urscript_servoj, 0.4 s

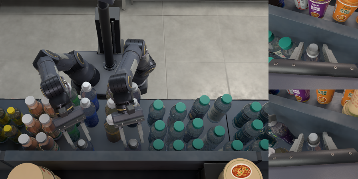R joints -19 32 31 32 145 -75 -4, 611 -54 1490, 70 40 -59, 50 -87 0, 53. L joints 127 -35 130 35 165 -74 24, 610 141 1490, 78 22 -59, 26 -96 0, 53. Torso joints 588. Base. Camera 915 130 2553, -44 1 -90, 0 100 1
servoj([-0.3235, 0.5618, 0.5399, 0.5599, 2.5307, -1.3041, -0.0692]) # right
rq_move(133) # right
servoj([2.2143, -0.6190, 2.2658, 0.6146, 2.8766, -1.2837, 0.4139]) # left
rq_move(133) # left
set_torso([0.588])
set_base([0.000, 0.000, 0.0000])

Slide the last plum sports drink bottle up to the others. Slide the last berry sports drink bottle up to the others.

servoj([-0.3254, 0.5653, 0.5403, 0.5515, 2.5298, -1.3096, -0.0716]) # right
rq_move(225) # right
servoj([2.2175, -0.6200, 2.2680, 0.6124, 2.8770, -1.2849, 0.4127]) # left
rq_move(225) # left
set_base([0.000, 0.000, -0.0005])
